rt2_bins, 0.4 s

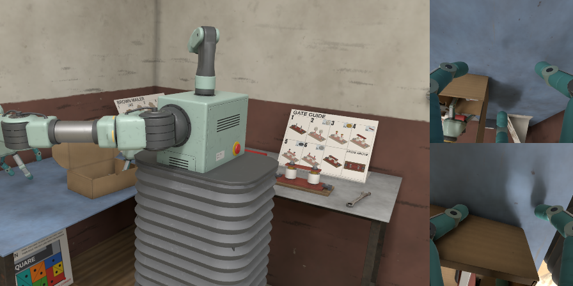R 419 -124 20, 4 -3 -100, -93 36 -5, 100, tips 0 -58 147, 50 29 147, -50 30 147. L 613 221 106, -8 -47 -88, 84 44 -31, 100, tips 0 58 146, 50 -29 147, -51 -28 147. Base. Camera -613 1065 590, 47 -85 -25, -86 -50 6

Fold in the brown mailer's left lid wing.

0 128 127 128 128 128 128 79 128 127 128 128 128 128 127 127 128 141 88 123 128 128 126 76 128 128 128 128 128 128 128 128 128 128 128 128
